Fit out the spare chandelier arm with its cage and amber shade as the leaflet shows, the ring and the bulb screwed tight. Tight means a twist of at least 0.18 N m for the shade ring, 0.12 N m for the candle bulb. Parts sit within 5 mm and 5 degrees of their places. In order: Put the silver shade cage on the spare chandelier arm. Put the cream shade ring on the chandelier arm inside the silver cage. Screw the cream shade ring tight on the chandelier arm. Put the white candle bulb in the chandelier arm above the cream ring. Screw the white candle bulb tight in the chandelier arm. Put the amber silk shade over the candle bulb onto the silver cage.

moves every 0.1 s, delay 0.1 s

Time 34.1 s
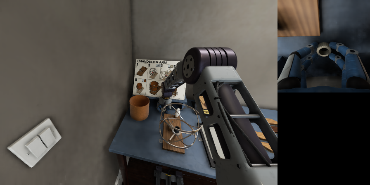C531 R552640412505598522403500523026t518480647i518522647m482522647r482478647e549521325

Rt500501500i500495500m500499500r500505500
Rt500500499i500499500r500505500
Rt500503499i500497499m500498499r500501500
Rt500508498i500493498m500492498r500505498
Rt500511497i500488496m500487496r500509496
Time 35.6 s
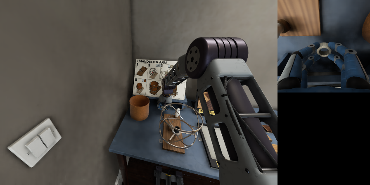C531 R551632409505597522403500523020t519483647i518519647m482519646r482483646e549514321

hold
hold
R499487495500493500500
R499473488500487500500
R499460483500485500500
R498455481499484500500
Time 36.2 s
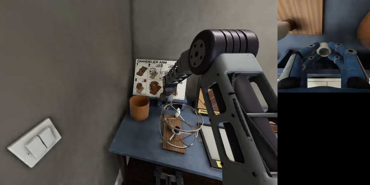C531 R551624405503597522401500511020t519483647i518519647m482519646r482483646e550505313

R498451479499484500500
R498451478499484500500
R498451478499484500500
R498451478499485500500
R498454475498485500500
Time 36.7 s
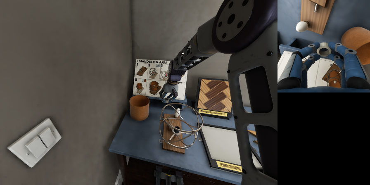C531 R549597394496598521402500480020t519483647i518519647m482519646r482483646e551489296

R499456471498485500500
R500462465499485500500
R501469458499485500500
R502478453499485499500
R503486450499485499500
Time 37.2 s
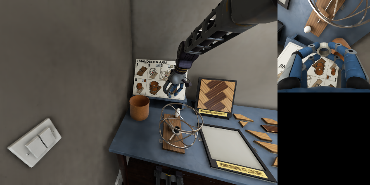C531 R549577374491598518411500454020t519483647i518519647m482519646r482483646e552477274

R505495448499485500500
R505504449499486500500
R504515452499486499500
R504526457499486499500
R503538469499486500500
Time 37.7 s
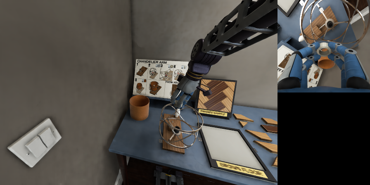C531 R551579347488598514428501431020t519483647i518519647m482519646r482483646e552471255

R502544480499486499500
R502542490499487499500
R501532496499488499500
R500522499499493500500t499507498i501488496m501489497r501509497
R500513499500498500500
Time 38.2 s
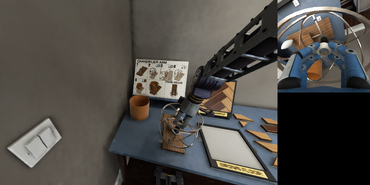C531 R552598339486599509445500417020t519483647i518519647m482519646r482483646e553473263

R501506500
hold
hold
R499502501
R499505501
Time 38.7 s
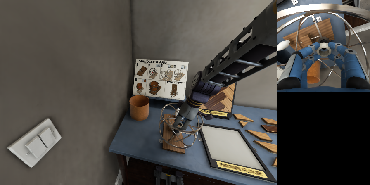C531 R552601339485598509446500416020t519482647i518519647m482519647r482483646e554474265

R500506501
R500506500500503500500
R499507499498518499500
R499507499497535497500
R499507500496542497500
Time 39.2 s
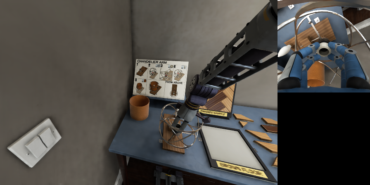C531 R552605339490599510426500433020t519483647i518519647m482519647r482483646e553475268

R498507501495543497500
R499508501493544497500
R499508501492548499500
R500509501492552500500
R500507500495553501500i501489496m501491497r501508498
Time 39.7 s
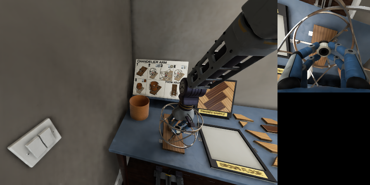C531 R552609339500600503400500504020t518482647i518519647m482518646r482483646e551477272

R500503500498553501500
R500502500499552500500
R500502500500551500500
R500502500500552501500
R500502500500552501500i501489496m501493498r501507498
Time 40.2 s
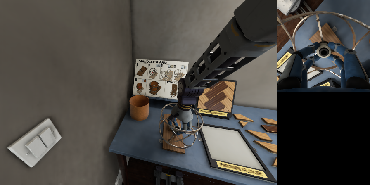C531 R552610339501600500457500590020t518482647i518519647m482517646r482483646e551478275

R500502500500552501500
R499501500500552501500
R499501500500552501500
R500502500500551501500
R500502500500551501500
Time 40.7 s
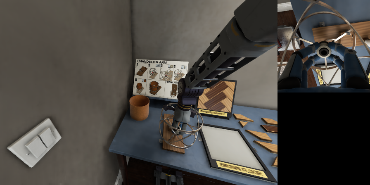C531 R551610339500600500541500591020t518482647i518519647m482517646r482483645e551478275

R500501500500552500500
R499501500500552500500
R499502500501552501500
R500501500501552501500
R500501501500552500500
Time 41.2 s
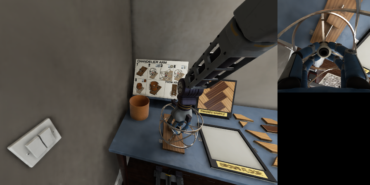C531 R551610339500600500598500518020t518482647i518519647m482517646r482483645e550478275

R500501501500552500500
R500501500501551500500
R500501500501551500500
R500501501500552501500
R500501500500552501500
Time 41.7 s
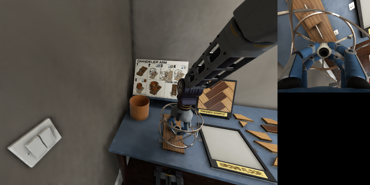C531 R551610339500600500570499429020t518482647i518519647m482517646r482483645e550478275

R500501500500549500500
R500501500500532500500
R500501500500513500500
hold
hold
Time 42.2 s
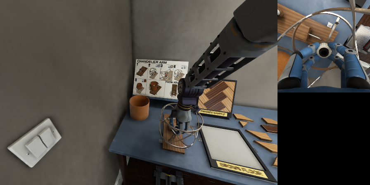C531 R551610339500600500519500402021t519482647i518519647m482518646r482483646e551478275

Rt500507498i501491497m501494499r501505499
Rt500502499i500497499m500498500r500502500
Rt500499500i500501500m500501500r500499500
hold
Rt500499500i500501500m500501500r500499500
Rt500499500i500501500m500501500r500499500
Rt500497500i500503500m500503500r500497500
Rt500493500i500506500m500507500r500494500
Rt500493499m500508500r500493500
Rt500497499i500502499m500504500r500496500
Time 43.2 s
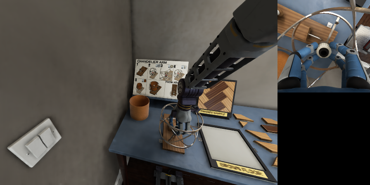C531 R551610339500600500519500402034t519475647i518525647m482524646r482477646e551478276

R500500500500497500500i500499500m500500501r500499501
R500499500500479500500t500502500i500499500
R501498500501458500500m500499500
R501498500501447500500
R500499500500445499500
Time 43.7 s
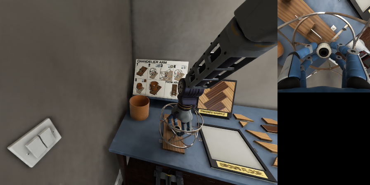C531 R552610339500600500558500419033t519475647i518525647m482525647r482476647e551478275

R500500500500445499500
R500500500500445500500
R500500500500444500500
R500500500500444500500
R500500500500445500500
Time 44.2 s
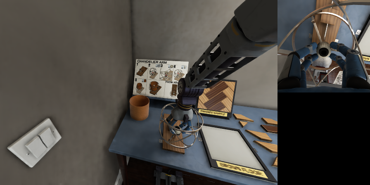C531 R551610339500600500598500520033t519476647i518525647m482525646r482476647e551478275

R500500500500445500500
R500500500500445500500
R500500500500445500500
R500500500500444500500
R500500500500444500500
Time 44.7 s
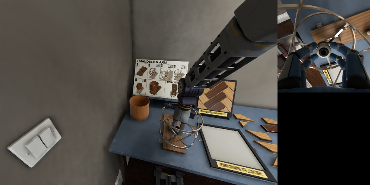C531 R551610339500600500531500595033t519476647i518525647m482525646r482476647e551478275

R500500500500445500500
R500500500501445500500
R500500500501445500500
R500500500500445499500
R500501501500444499500
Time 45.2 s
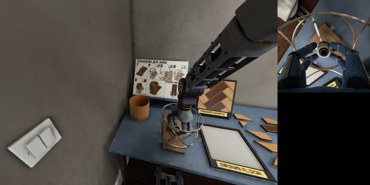C531 R551610339500600500434500575033t519476647i518525647m482525646r482476647e551478275

R500500500500444500500
R500500500500445500500
R500500500500445500500
R500500500500445500500
R500500500500445499500
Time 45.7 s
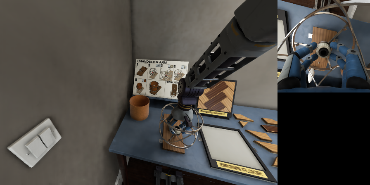C531 R551610339500600500400500491033t519476647i518525647m482525646r482476647e551478275

R500500500501444499500
R500500500500444500500
R500500500500445500500
R500500500500447500500t500501500i500499500m500499500r500502500
R500500500500466500500t500505500i500495500m500496500r500505500
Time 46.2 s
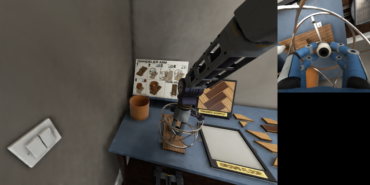C531 R551610339500600500458500409033t519476647i518525647m482525646r482476647e551478275

R500500500500487500500r500505500
Rt500505500i500495500m500496500r500505500
Rt500505500i500495500m500496500r500505500
Rt499500500i500495500m500496500r500501500
R500500500t500502499i500497499m500498500r500503499
Rt500507497i500491496m500492497r500510496
Rt500513495i500484493m500485494r500518493
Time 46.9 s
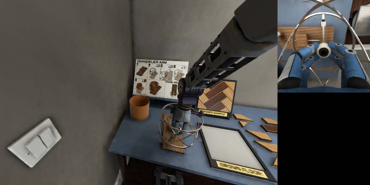C531 R551610339500600500478500402024t518480647i518519647m482520647r482480647e551478275

Rt500514495i500481493m500482493r500520492
R500499500500503500500t500510496i500485494m500486495r500516494
R500499500500521500500t499507498i500488496m500490497r500513496
R500499500500542500500
R500499500500553500500
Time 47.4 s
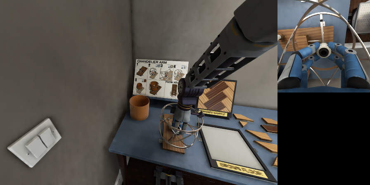C531 R551610339500600500457500410019t519483646i518518646m482518646r482483646e551478275

R500500500500555500500t500509497i500486495m500488496r500515495
R500500500500555500500t500510496i500484494m500486494r500516493
R500500500500556500500t500511495i500482493m500484493r500518492
R500500500500556501500t499511496m500484494
R500499500500555501500t499510496
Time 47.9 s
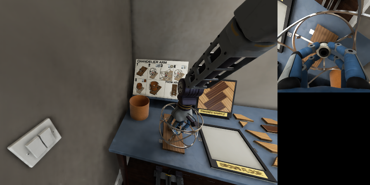C531 R552610339501600500402501481018t519484646i518518646m482518646r482483646e551478275

R500499500500555500500i500483493
R499500500500556500500
R499499500500556501500
R500499500500555501500
R500499500500555501500
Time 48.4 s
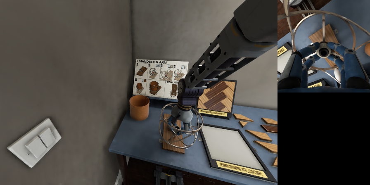C531 R551610339500600500434500575018t519483646i518518646m482518646r482483646e551478275

R500499501500556500500
R500499501500556500500
R500499500500555501500
R500499500500555501500
R500499501500556500500
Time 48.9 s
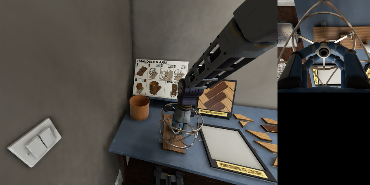C531 R551610339500600500542500591018t519483646i518518646m482518646r482483646e551478275

R500499501500556500500
R500499500500555500500
R500499500500555500500
R500500500500556500500
R500499500500556501500
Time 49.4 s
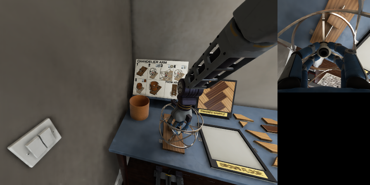C531 R551610339500600499600500509018t519483646i518518646m482518646r482483646e551478276

R500499500500555500500
R500500500500555500500
R500499500500556500500
R500499500500556500500
R500500500500553500500
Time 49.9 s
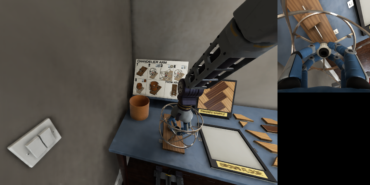C531 R551610339500600500557500418018t519483646i518518646m482518646r482483646e551478276

R500499500500534500500
R500499500500513500500
Rt499508497i500486495m500487495r500515494
Rt499506498i500488496m500490497r500512496
hold
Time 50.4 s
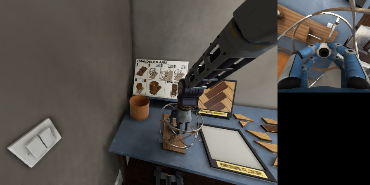C531 R551610339500600500519500402019t519483646i518518646m482518646r482483646e551478276

hold
Rt500504499i500493498m500494498r500507498
Rt500501500i500499500m500499500r500501500
Rt500499500i500501500m500501500r500499500
hold
Rt500499499i500501499m500501499r500499499
hold
Rt500495500i500504500m500504500r500496500
Ri500504500m500505500r500496500
Rt500496500i500504500
Ri500502500m500502500r500497500
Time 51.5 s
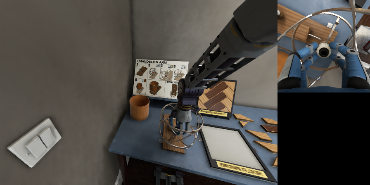C531 R551610339500600500520500402030t519477646i518523646m482523646r482478646e551478275

R500500500500489500500
R500500500500467500500r500499500
R500500500500451500500
R500500500500446500500t499499501m500500501
R500500500500445500500
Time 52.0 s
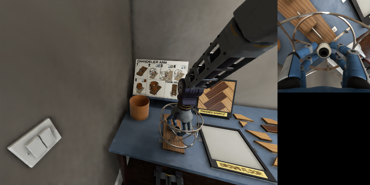C531 R551610339500600500567500425032t519476646i518524646m482525646r482476646e551478275

R500500500500445500500
R500500500501445500500
R500500500501444500500
R500500500500444500500
R500500500500445499500
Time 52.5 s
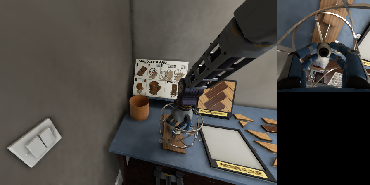C531 R551610339500600500598500521033t518475647i518524646m482525647r482476646e551478275

R500500500500445500500
R500500500500445500500
R501500500500445500500
R500500500500444500500
R500500500500444500500
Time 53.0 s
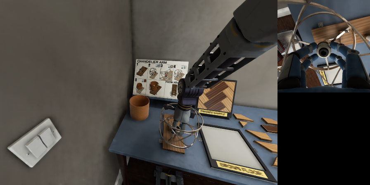C531 R552610339500600500532500595033t518475647i518524646m482525647r482476646e551478275

R500500500501445500500
R500500500501445500500
R500500500500445499500
R500500500500444499500
R500500500500444500500
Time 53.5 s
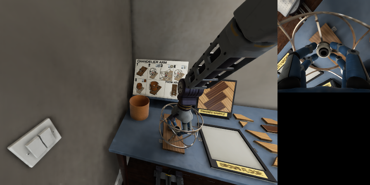C531 R551610339500600500434500575033t518475647i518524646m482525647r482476646e551478275

R500500500500445500500
R500500500500445500500
R500500500500445500500
R500500500500445499500
R500500500500444499500
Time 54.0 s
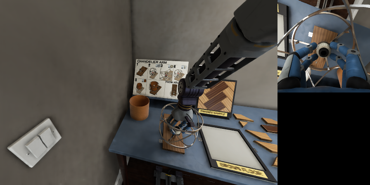C531 R551610339500600500402500480033t518475647i518524646m482525647r482476646e551478275

R500500500500444500500
R500500500500445500500
R500500500501445500500
R500500500501455500500
R500500500500477500500
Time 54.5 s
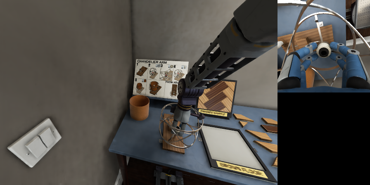C531 R551610339500600500467500406033t518475647i518524646m482525647r482476646e551478275

hold
hold
Rt500504500i500498500m500497500r500503500
Rt500506500i500496500m500495500r500505500
Rm500495500
Rt500506500i500496500m500495500r500505500
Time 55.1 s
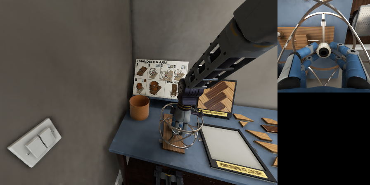C531 R551610339500600500478500402027t518479647i518522646m482522647r482479646e551478275

Rt500501500i500496501m500495500r500505500
Ri500499500m500500499r500502500
Rt500506498i500494498m500492497r500506498
Rt500511496i500489495m500487495r500512495
R500500500500510500500t500511496i500488495m500486495r500513495
R500500500500532500500
R500500500500549500500m500488496r500511496
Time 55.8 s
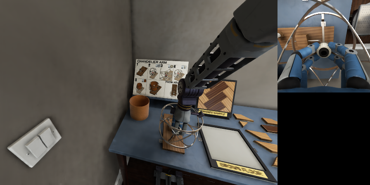C531 R551610339500600500472500404021t518482647i518519646m482518646r482482646e551478275

R500500500500555500500t500510497i500489497m500487496r500512496
R500500500500555500500t500511496i500487496m500485495r500514495
R500499500500555501500t500512495i500485495m500484494r500516494
R500500500500556501500t499512495i500484494m500483494
R500500500499556500500
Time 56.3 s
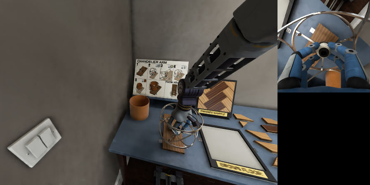C531 R552610339500600500402500481019t519483646i518518646m482518646r482483646e551478275

R500499500499555500500
R500500500500555500500
R500500500500556501500
R499499500500556501500
R499499500500555500500
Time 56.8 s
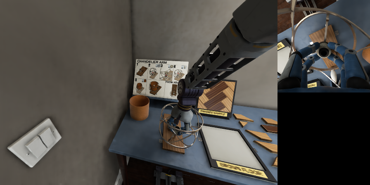C531 R552610339500600500427500568019t519483646i518518646m482518646r482483646e551478276

R500500500500555500500
R500500500500555500500
R500499501500555501500
R500500501500556501500
R500500501500556500500
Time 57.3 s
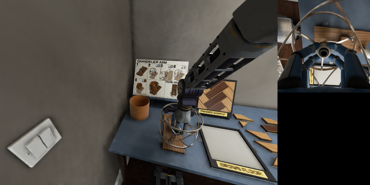C531 R552611339500600500532500595019t519483646i518518646m482517646r482483646e551478276

R500499500500555500500
R500499500500555500500
R500500501500555501500
R500500501500555501500
R500499500500556500500
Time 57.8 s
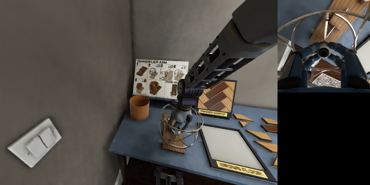C531 R551611339500600500598500520019t519483646i518518646m482518646r482483646e551478276

R500499500500556500500
R500500500500555500500
R500500500500555500500i501484494m501483494
R500499500500555500500
R500500500500556500500i501484494m501484494r501516494
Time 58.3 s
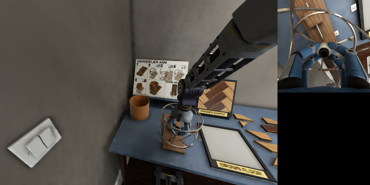C531 R551611339500600500574500432019t519483646i518518646m482518646r482483646e551478276

R500500500500545500500
R500499500500523500500
Rt499510497i501487495m501486495r501514495
Rt499508497i501490496m501489496r501511496
Ri501490496m501489496r501511496
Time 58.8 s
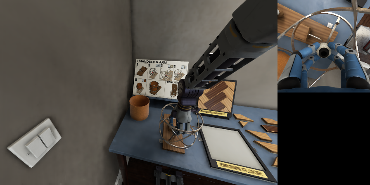C531 R551611339500600500520500402019t519483646i518518646m482518646r482483646e551478276

Ri501489496m501489496r501511496
Rt499506498i501491497m501491497r501509497
Rt500502499i500497499m500496499r500503499
Rt500499500i500501500m500500501r500499500
Rm500501500
R500500500t500499500i500501500
Ri500501500m500501500r500499500
Rt500497500i500502500m500503500r500498500
Rt500495500i500505500m500505500r500495500
Ri500504500
Ri500502500r500498500
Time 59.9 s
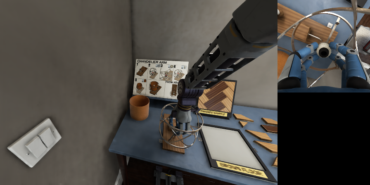C531 R551611339500600500521500402032t519476647i518524646m482523647r482477646e551478276

R500500500500498500500m500501500r500499500
R500500500500480500500
R500500500500458500500
R500500500500447500500r500499500
R500500500500445500500
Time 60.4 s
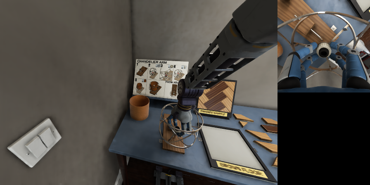C531 R551611339500600500559500419033t519475647i518524646m482524647r482476646e551478276

R500500500501446500500
R500500500501446500500
R500500500500445500500
R500500500500445499500i500500501
R500500500500445499500
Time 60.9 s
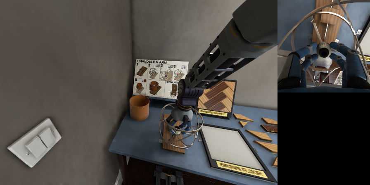C531 R551611339500600500598500519033t519475647i518524646m482524647r482475646e551478276

R500500500500446500500
R500500500500446500500
R500500500500445500500
R500500500500445500500
R501500500500446500500
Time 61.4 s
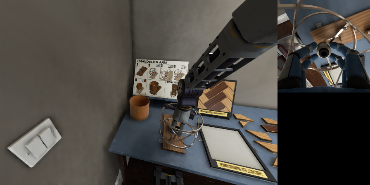C531 R551611339500600500543500590033t519475647i518525647m482524647r482475646e550478276

R500500500500446500500
R500500500500445500500
R500500500500445500500
R500500500500445500500
R500500500500445500500
